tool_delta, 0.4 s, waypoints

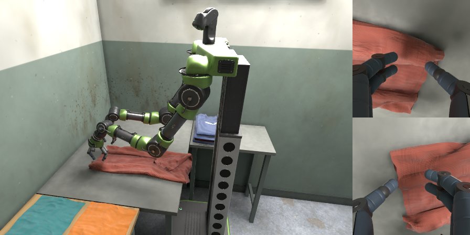R -463 852 1282, 0 100 0, 97 0 -24, 42, tips 0 -30 146, 12 29 147, -12 29 146. L -474 853 1092, 0 100 0, -100 0 -1, 43, tips 0 31 146, 12 -29 147, -12 -29 147. Base. Camera 1760, 1 46 89, 100 -2 0

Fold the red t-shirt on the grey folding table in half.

R501499500500500500501t500500500i500500500m500500500 L500513500499500501501t500500500i500500500m500500500 B500500500
